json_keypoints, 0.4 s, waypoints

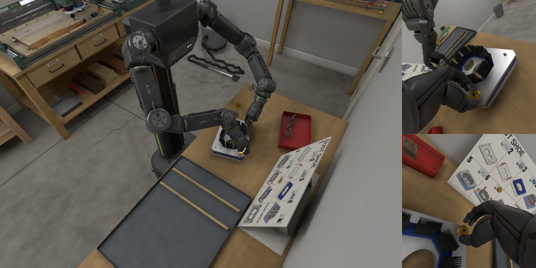R 550 -123 919, 0 0 -100, 100 -9 0, 26, tips 11 19 105, 20 56 105, 5 58 105, -8 35 47, -18 35 43. L 494 60 918, 0 1 -100, 4 100 1, 26, tips 12 -21 104, 21 -59 106, 5 -60 106, -8 -34 48, -19 -34 44. Base. Camera 831 -752 1873, -40 48 -78, 80 59 -5
{"right": {"points": [549.9, -123.4, 1038.9, 527.3, -121.2, 918.9, 572.9, -125.4, 918.9], "thumb": [11.3, 18.7, 104.8], "index": [20.2, 55.9, 105.5], "middle": [5.3, 58.1, 105.4], "ring": [-8.0, 35.0, 47.0], "little": [-18.3, 35.2, 42.9]}, "left": {"points": [493.7, 58.8, 1038.0, 494.5, 83.0, 918.3, 492.6, 37.6, 917.8], "thumb": [12.1, -21.3, 104.3], "index": [20.5, -59.2, 105.6], "middle": [4.7, -59.6, 105.8], "ring": [-8.2, -34.5, 48.1], "little": [-18.5, -33.6, 43.9]}, "base": [0.0, 0.0, 0.000]}

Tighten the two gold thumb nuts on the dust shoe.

{"right": {"points": [547.9, -125.4, 1047.4, 530.4, -142.7, 927.6, 563.9, -108.1, 927.3], "thumb": [12.4, 19.0, 104.7], "index": [20.2, 59.6, 105.5], "middle": [5.3, 60.0, 105.4], "ring": [-8.0, 33.8, 53.7], "little": [-18.4, 34.3, 47.8]}, "left": {"points": [492.5, 56.7, 1046.6, 474.1, 73.3, 926.7, 510.1, 41.6, 926.4], "thumb": [12.1, -19.3, 104.3], "index": [20.5, -59.5, 105.6], "middle": [5.6, -60.1, 104.8], "ring": [-8.1, -35.1, 53.8], "little": [-17.3, -32.5, 48.2]}, "base": [-0.1, -0.1, 0.000]}
